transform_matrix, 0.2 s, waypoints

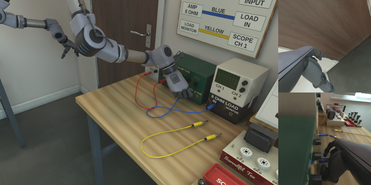R 370 -647 34, 48 -4 -88, -37 -92 -16, 13, tips 15 27 108, 23 66 109, 5 44 74, -11 40 69, -27 38 59. L 195 245 -25, -12 32 -94, -99 -11 9, 96, tips 15 12 123, 26 -105 124, 5 -106 125, -16 -106 122, -40 -102 103. Base. Camera -325 -1094 542, 56 63 -54, 76 -65 3
right matrix: 0.796 -0.368 0.481 0.370 -0.399 -0.916 -0.041 -0.647 0.456 -0.159 -0.876 0.034; gripper: 0.013; thumb: 0.015 0.027 0.108; index: 0.023 0.066 0.109; middle: 0.005 0.044 0.074; ring: -0.011 0.040 0.069; little: -0.027 0.038 0.059
left matrix: 0.073 -0.990 -0.119 0.195 -0.942 -0.107 0.318 0.245 -0.328 0.089 -0.941 -0.025; gripper: 0.096; thumb: 0.015 0.012 0.123; index: 0.026 -0.105 0.124; middle: 0.005 -0.106 0.125; ring: -0.016 -0.106 0.122; little: -0.040 -0.102 0.103
base: 0.000 0.000 0.000

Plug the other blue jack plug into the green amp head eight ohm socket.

right matrix: 0.793 -0.368 0.486 0.358 -0.399 -0.916 -0.043 -0.648 0.461 -0.160 -0.873 0.051; index: 0.022 0.067 0.109; ring: -0.011 0.040 0.068; little: -0.027 0.038 0.060
left matrix: 0.073 -0.990 -0.119 0.194 -0.942 -0.107 0.318 0.245 -0.328 0.089 -0.941 -0.025
base: 0.000 0.000 0.001
